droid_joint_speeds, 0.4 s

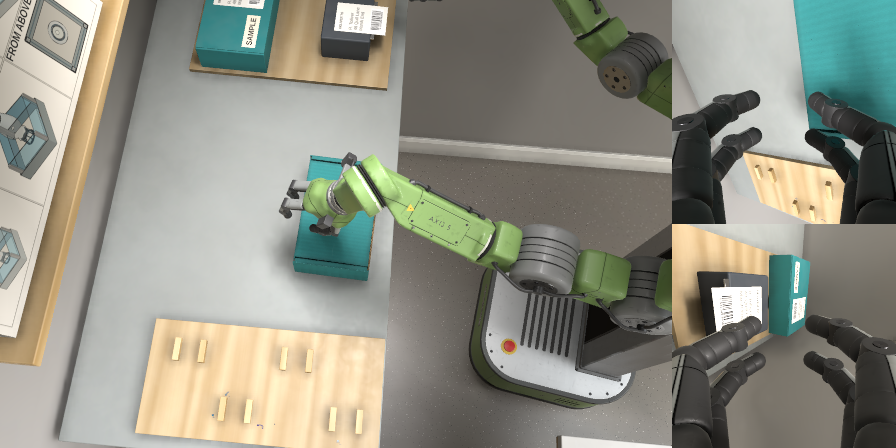R joints 34 -13 76 53 71 -85 -22, 643 -371 218, 85 25 -45, 44 13 89, 36, tips 18 -26 147, 18 26 146, -18 26 147, -18 -26 147. L joints -4 20 63 31 34 -104 30, 722 152 168, 47 -5 -88, -88 9 -47, 40, tips 18 28 147, 18 -28 147, -18 -28 146, -18 28 146. Torso joints 735. Base. Camera 557 551 1287, 9 -33 -94, -97 -25 0

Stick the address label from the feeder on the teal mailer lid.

[0.00, -0.01, 0.00, 0.00, 0.00, 0.00, 0.00, 0.71, 0.000, 0.000, 0.000, 0.000, 0.000, 0.000, 0.000, 0.000, 0.000, 0.000, 0.000, 0.000, 0.02, 0.13, -0.08, -0.05, 0.02, 0.04, -0.09, 0.69, 0.000, 0.000, 0.000, 0.000, 0.000, 0.000, 0.000, 0.000, 0.000, 0.000, 0.000, 0.000, 0.000, 0.000, 0.000, 0.000]
